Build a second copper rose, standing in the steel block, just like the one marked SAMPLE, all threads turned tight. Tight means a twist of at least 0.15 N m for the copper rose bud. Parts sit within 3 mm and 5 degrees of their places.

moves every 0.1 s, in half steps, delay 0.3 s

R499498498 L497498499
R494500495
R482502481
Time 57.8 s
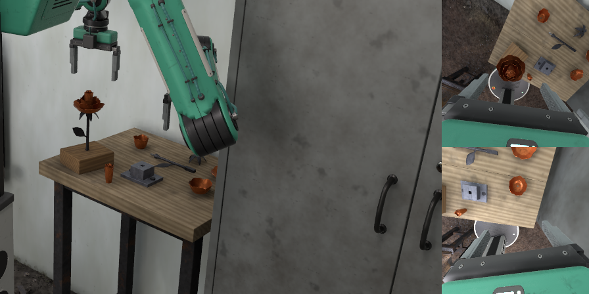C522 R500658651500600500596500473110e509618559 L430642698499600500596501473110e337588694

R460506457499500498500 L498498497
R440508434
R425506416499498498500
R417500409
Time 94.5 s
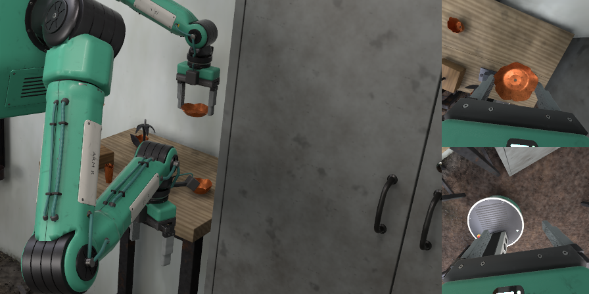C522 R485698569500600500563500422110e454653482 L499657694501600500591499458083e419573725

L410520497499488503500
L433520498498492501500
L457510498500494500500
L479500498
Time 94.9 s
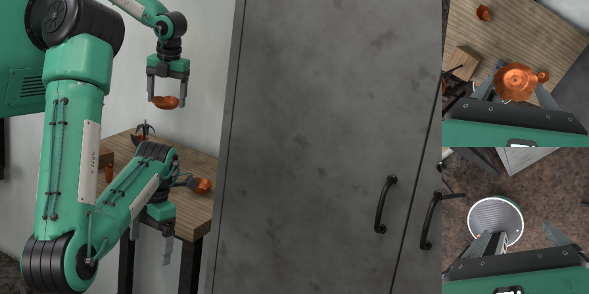C522 R485698569500600500563499422110e454653482 L479656693501600501595500468083e403568732

hold
hold
L499498498
hold
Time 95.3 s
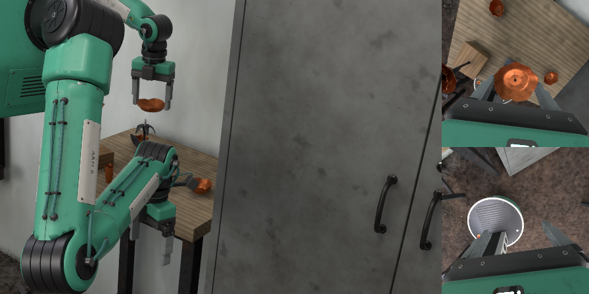C522 R485698569500600500563499422110e454653482 L471658693500600501596500472083e395569735

L498498497
L497498492
L495498489
L495498486
L495498486
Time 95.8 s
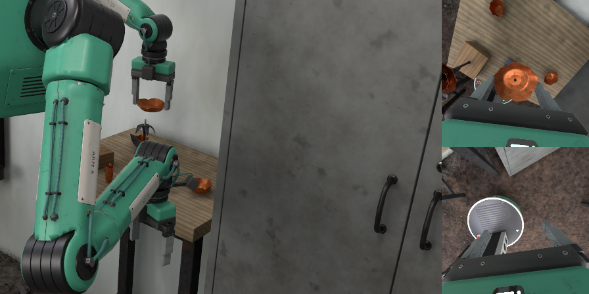C522 R485698569500600500563499422110e454653482 L471658693500600501596500472083e395569735

L495498486
L494498487
L494498487
L495500486
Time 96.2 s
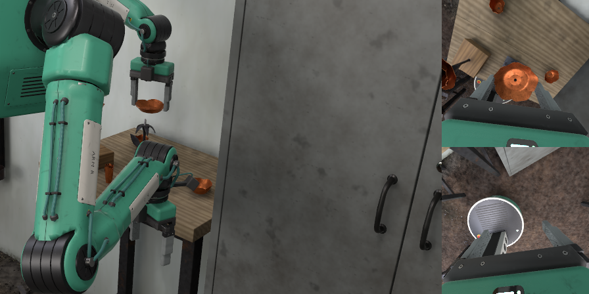C522 R485698569500600500563499422110e454653482 L470658690500600501596500472083e396569734

L495500486
L495498486
L495498489
L495498489
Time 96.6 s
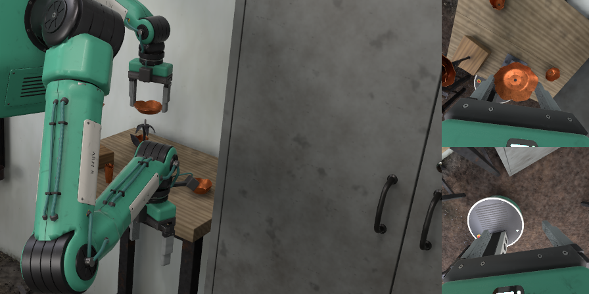C522 R485698569500600500563499422110e454653482 L469658688500600501596500472083e396569734

L494500487
L495500486
L495500486
L495500489
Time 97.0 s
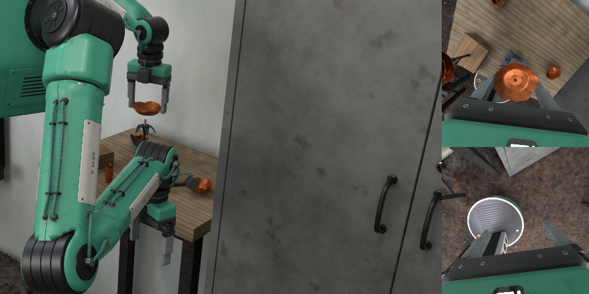C522 R485698569500600500563499422110e454653482 L469658686500600501596500472083e397570734

L496504491
L495508493
L498510497
L499510498
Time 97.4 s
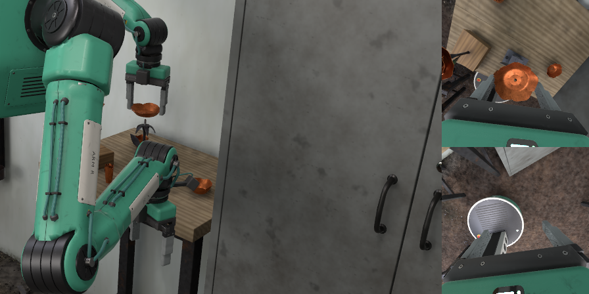C522 R485698569500600500563499422110e454653482 L468658683500600501596500472083e398570734

L499510498
L499510498
L497508499
L497510499
